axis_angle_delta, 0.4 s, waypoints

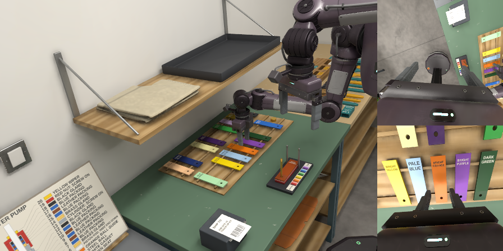R 361 -516 73, 0 0 -100, -90 -43 0, 47. L 512 -5 447, 0 0 -100, 0 -100 0, 110. Base. Camera 1116 641 909, -35 -81 -47, -88 45 -13

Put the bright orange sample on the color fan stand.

right position: -0.1 0.0 -4.2; rotation: -0.15 0.22 -0.96 0.7
left position: 0.0 -0.1 0.0
base: 0.1 0.0 0.0
